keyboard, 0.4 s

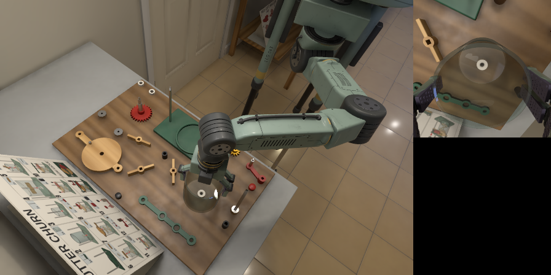R 70 699 302, 0 100 0, 97 0 -24, 109. Base. Camera 807, 9 84 54, 99 -11 0

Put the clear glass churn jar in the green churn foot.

> a1 r8 w2 x10
